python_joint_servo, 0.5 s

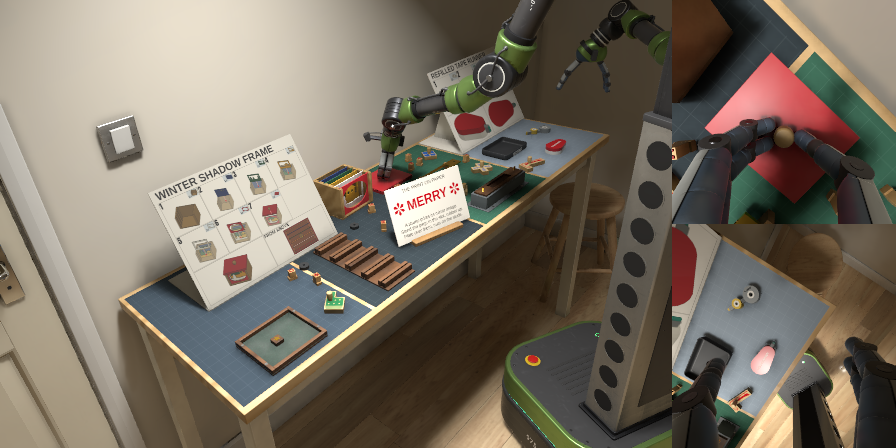R joints 15 -2 105 40 -85 106, 501 -257 1015, 13 0 -99, -51 -86 -6, 126, tips 0 -75 146, 12 74 147, -12 74 147. L joints 28 17 53 40 -44 95, 569 448 852, 11 20 -97, 87 -48 0, 21, tips 0 19 146, 12 -18 147, -12 -19 146. Torso joints 827. Base. Camera -852 1083 1590, 82 -26 -51, -36 -93 -9
right.servo_j([0.266, -0.032, 1.829, 0.703, -1.475, 1.848])
right.gripper.move(0.126)
right.move_thumb(0.000, -0.075, 0.146)
right.move_index(0.012, 0.074, 0.147)
right.move_middle(-0.012, 0.074, 0.147)
left.servo_j([0.496, 0.297, 0.927, 0.701, -0.771, 1.655])
left.gripper.move(0.021)
left.move_thumb(0.000, 0.019, 0.146)
left.move_index(0.012, -0.018, 0.147)
left.move_middle(-0.012, -0.019, 0.146)
torso.move(0.827)
base.move(0.000, 0.000, 0.000)

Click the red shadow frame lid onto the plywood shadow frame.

left.gripper.move(0.000)
left.move_thumb(0.000, 0.001, 0.139)
left.move_index(0.012, -0.002, 0.142)
left.move_middle(-0.012, -0.006, 0.143)
